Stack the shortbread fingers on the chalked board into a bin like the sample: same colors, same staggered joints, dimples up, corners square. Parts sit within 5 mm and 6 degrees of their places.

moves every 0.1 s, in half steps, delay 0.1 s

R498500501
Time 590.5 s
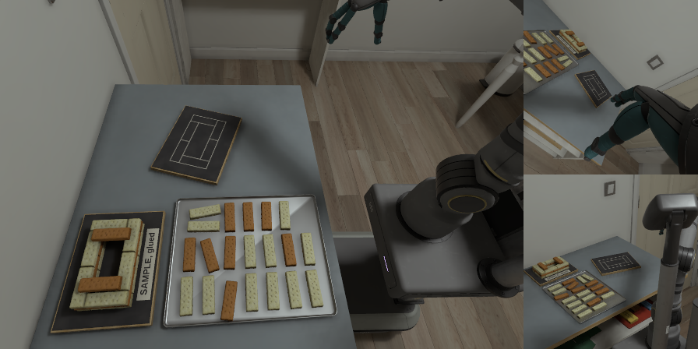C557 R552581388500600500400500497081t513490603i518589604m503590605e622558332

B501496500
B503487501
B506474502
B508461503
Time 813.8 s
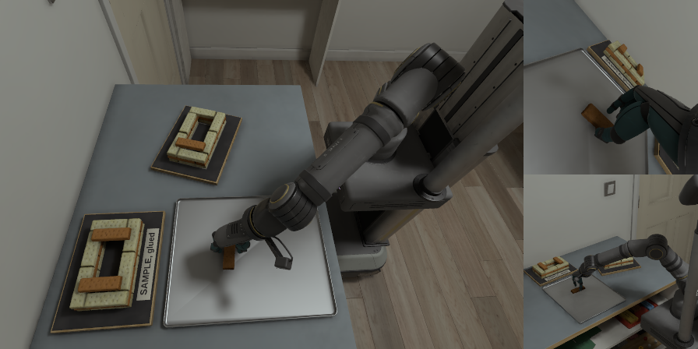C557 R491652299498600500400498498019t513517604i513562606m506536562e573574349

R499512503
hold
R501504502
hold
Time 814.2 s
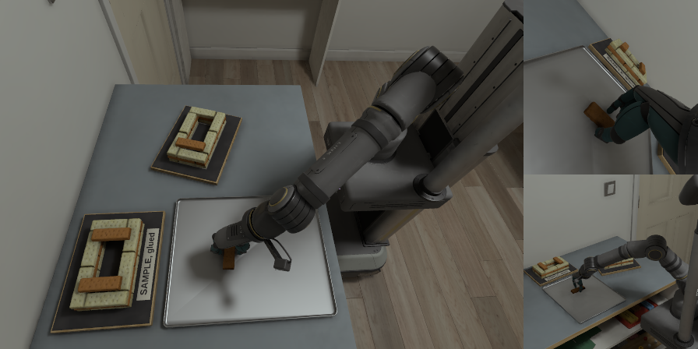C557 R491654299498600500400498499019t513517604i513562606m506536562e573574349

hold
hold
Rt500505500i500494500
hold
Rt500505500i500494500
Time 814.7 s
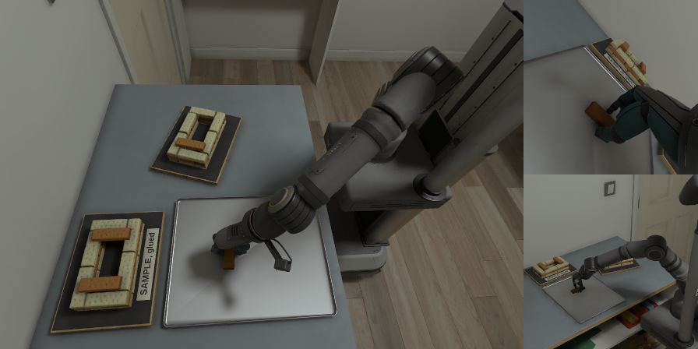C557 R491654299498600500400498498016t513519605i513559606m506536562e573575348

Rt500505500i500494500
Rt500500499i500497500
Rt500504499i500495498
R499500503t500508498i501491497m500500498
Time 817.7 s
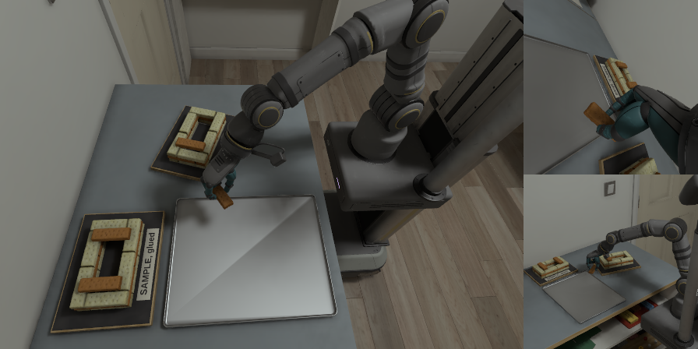C557 R484636328499600499420499440011t513522605i513554605m506537554e570563378

R472476607498448501500
R469478615498450501500
R469482624499450503500
R466486632499452503500
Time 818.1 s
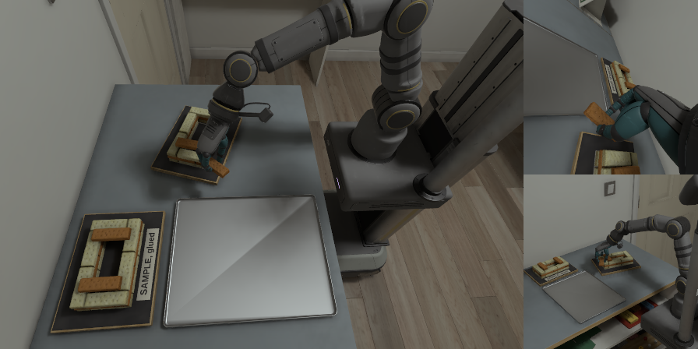C557 R480632345499600499440499420011t513522605i513554605m506537554e567563386

R467488639500454500500
R466494641500458500500
R466500641500464500500
R468510636500470500500
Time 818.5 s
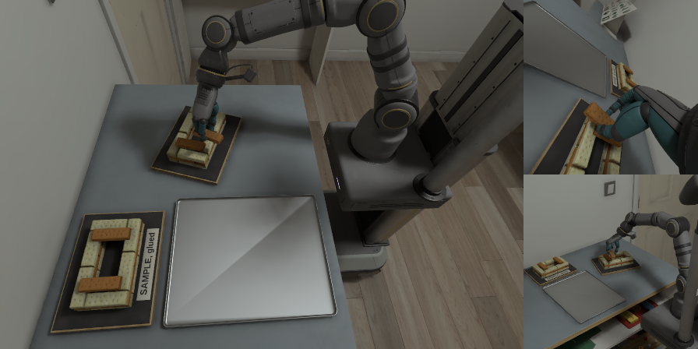C557 R474631367499600498462498408011t513522605i513554605m506537554e559567394

R469518624500478500500
R476528601500484500500
R482536572
R490534544
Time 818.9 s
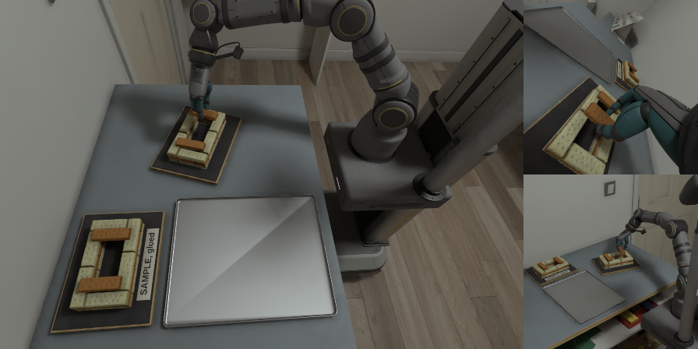C557 R469634386500600498474498404011t513522605i513554605m506537554e551575401

hold
hold
hold
R500502500
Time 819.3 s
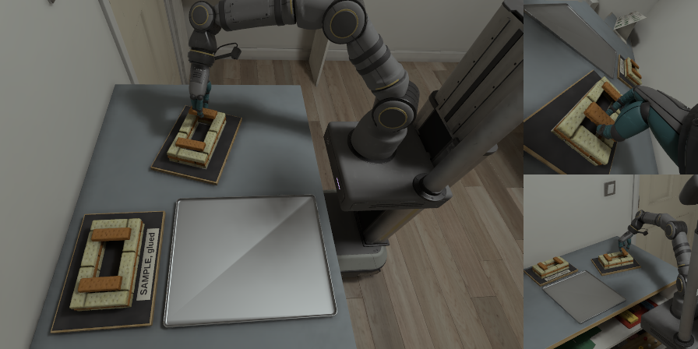C557 R469637389500600498475498403011t513522605i513554605m506537554e548578404

hold
hold
R500504500
R500508500500498500500
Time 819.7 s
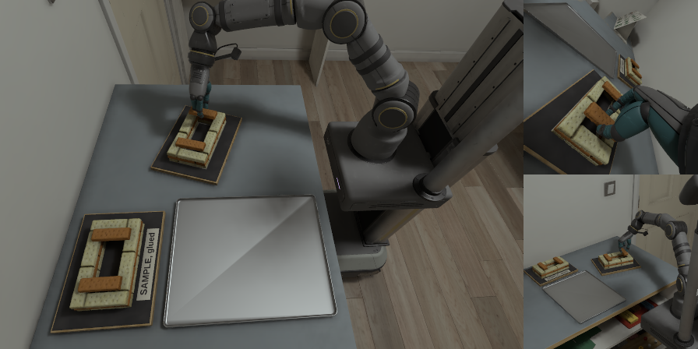C557 R469638389500600498474498403011t513522605i513554605m506537554e548578404

R500512500
R500514500
R501514502
R501514502e497502493
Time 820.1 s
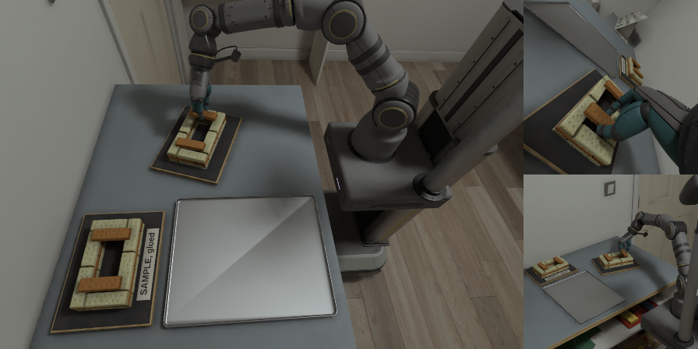C557 R469640389499600498475498403011t513522605i513554605m506537554e548579404

R500514500t501506499i501495499e497502493
R500512500t500501500i500499500
Rt500499500i500501500
Rt500499500i500501500
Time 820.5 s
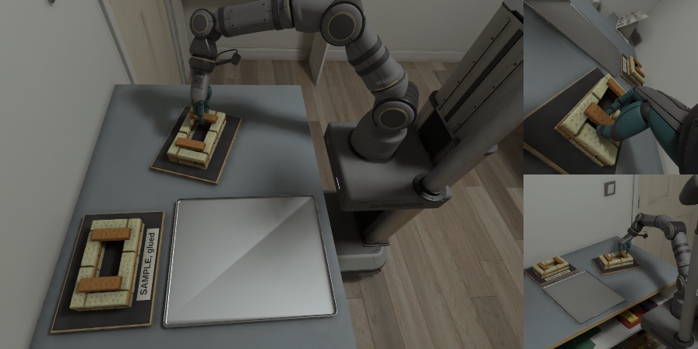C557 R469642389500600498475498403012t513522605i513555606m506537554e547579403

Rt500498500i500502500
Rt500497500i500502500
Rt500496500i500505500m500500503
Rt500497500m500500505
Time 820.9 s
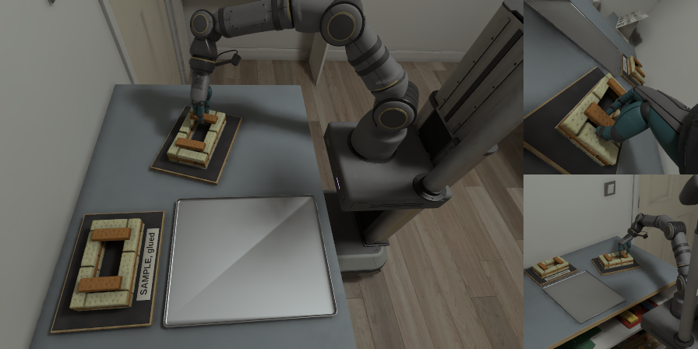C557 R469642389500600498475498403016t513519605i513558606m506537554e547579403

Rm500500505
Rm500500505
R500490500m499499504
R500476500
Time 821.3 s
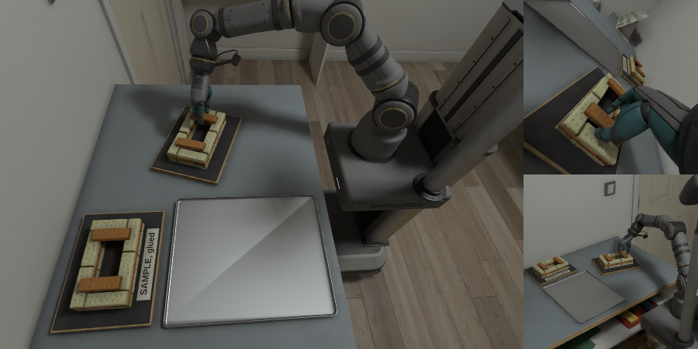C557 R469642389500600498475498403020t513517605i513561606m506537560e547579403

R502452499t500494500i499506500m500500502
R506432499t500489500i499511500
R521414497t500484500i500516500
R539402493t500482500i500517500
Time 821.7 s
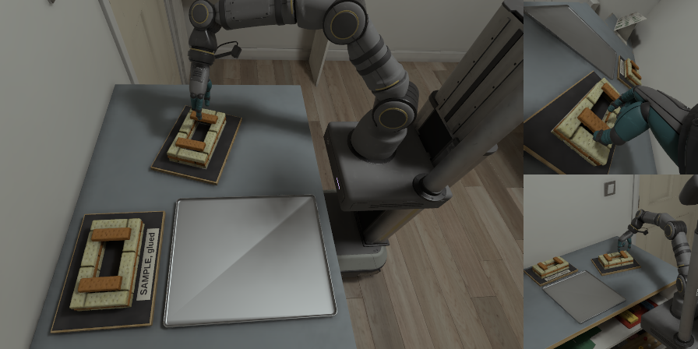C557 R469635389499600498475498403031t513510605i512569606m505537562e548578403

R559400488t500482498i500516498
R572404484i500511498
R580416483
R580430483
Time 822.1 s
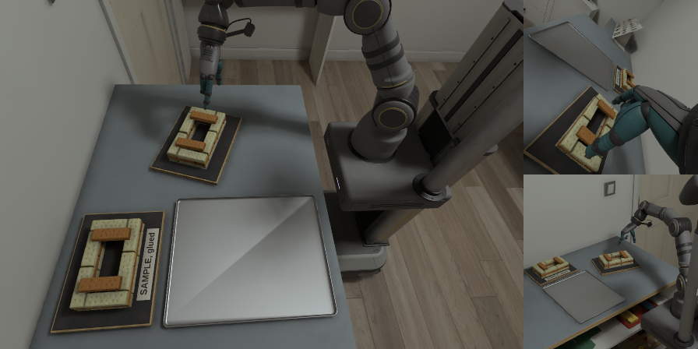C557 R478619387499600498475498403059t512491603i512588604m505537562e557570400

R570446485
R556460487
R536476492
hold
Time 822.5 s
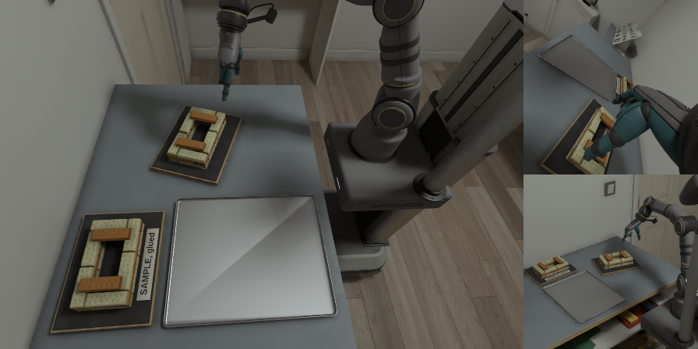C557 R489611385499600498475498403060t512490603i513588604m505537562e568563397

hold
hold
hold
hold
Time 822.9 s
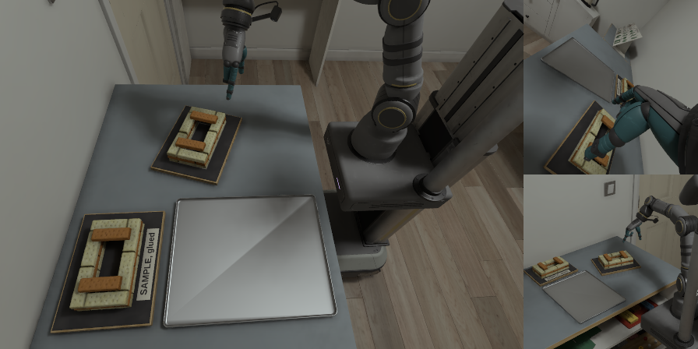C557 R491610385499600498475498403060t512489603i513588604m505537562e571562396

hold
hold
hold
hold
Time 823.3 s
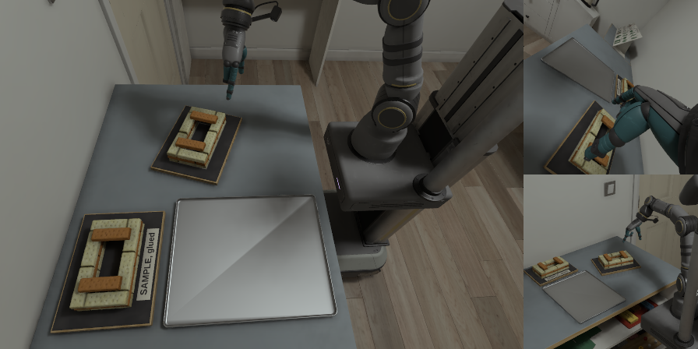C557 R491610385500600498475498403060t512489603i513588604m505537562e571562396

hold
